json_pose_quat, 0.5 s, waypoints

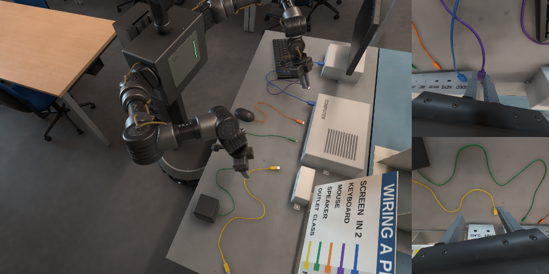R 584 -285 993, 23 12 -97, -47 88 0, 75. L 631 270 929, 49 -13 -86, 27 96 0, 15. Base. Camera 735 -666 1868, -34 40 -85, 85 52 -10
{"right": {"position": [0.584, -0.285, 0.993], "rotation": [0.126, -0.242, 0.962, 0.032], "gripper": 0.075}, "left": {"position": [0.631, 0.270, 0.929], "rotation": [0.260, 0.132, 0.956, -0.033], "gripper": 0.015}, "base": [0.000, 0.000, 0.000]}

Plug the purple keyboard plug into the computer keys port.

{"right": {"position": [0.585, -0.285, 0.993], "gripper": 0.074}, "left": {"position": [0.647, 0.144, 0.921], "rotation": [0.259, -0.024, 0.965, 0.005], "gripper": 0.000}}
